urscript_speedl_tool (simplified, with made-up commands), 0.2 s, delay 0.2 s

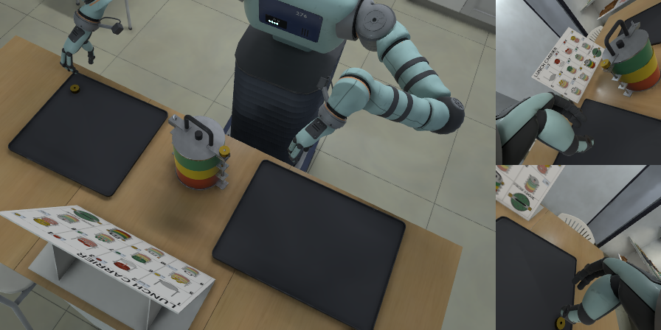R -372 952 832, 1 100 0, -76 0 -65, 36, tips 12 15 104, 20 63 106, 5 64 105. L 200 900 553, 0 100 0, 77 0 64, 22, tips 13 -22 105, 21 -56 105, 6 -57 106. Base. Camera 1125, 7 87 49, 100 -8 0

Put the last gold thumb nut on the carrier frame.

right: speedl(in_tool([-0.128, 0.041, 0.183, 0.01, -0.02, 0.02]), a=5)
right: rq_move(142)
right: set_thumb([0.000, 0.000, 0.000])
right: set_index([0.000, 0.000, 0.000])
right: set_middle([0.000, 0.000, 0.000])
left: speedl(in_tool([0.002, 0.000, 0.000, 0.00, 0.00, 0.00]), a=5)
left: rq_move(183)
left: set_thumb([0.000, 0.000, 0.000])
left: set_index([0.000, 0.000, 0.000])
left: set_middle([0.000, 0.000, 0.000])
set_base([0.000, 0.000, 0.00])
